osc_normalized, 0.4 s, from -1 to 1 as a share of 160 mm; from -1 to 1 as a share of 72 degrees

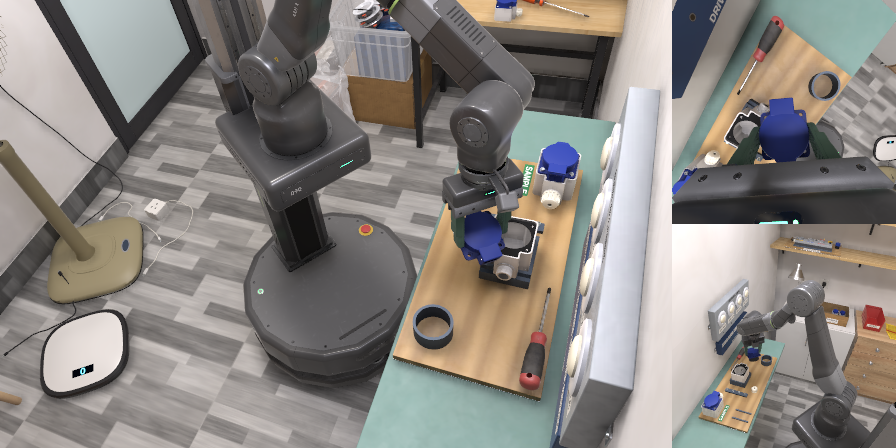R 569 90 989, 8 -4 -100, -25 -97 2, 65. Base. Camera 1000 -320 1750, -60 23 -77, 52 84 -15

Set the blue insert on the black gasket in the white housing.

[-0.031, 0.234, 0.013, -0.085, -0.051, -0.196, 0.00, 0.000, 0.000, 0.000]
